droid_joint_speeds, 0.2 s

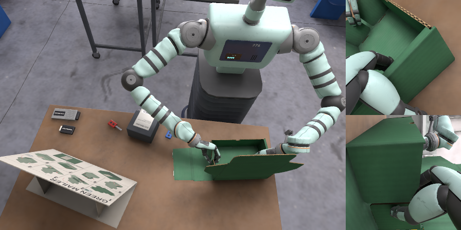R joints 49 61 -72 107 -20 1 40, 489 -107 49, 64 30 -71, -7 94 34, 5, tips 12 30 104, 17 46 104, 3 49 105. L joints 48 44 -47 96 99 -85 -13, 460 132 24, -1 18 -98, -7 98 18, 65, tips 13 -1 105, 18 -78 105, 3 -78 105. Torso joints 252. Base. Camera 849 -314 1023, -52 2 -86, -3 100 4

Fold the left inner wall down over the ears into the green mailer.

[0.60, 0.31, -0.40, 0.30, 0.30, -0.11, 0.28, 0.70, 0.004, -0.059, 0.000, 0.000, 0.061, 0.005, 0.000, 0.054, 0.004, 0.05, -0.02, -0.05, -0.02, 0.00, -0.06, 0.06, 0.18, 0.000, 0.000, 0.000, 0.000, 0.000, 0.000, 0.000, 0.000, 0.000, 0.001, 0.000, 0.000, 0.00]
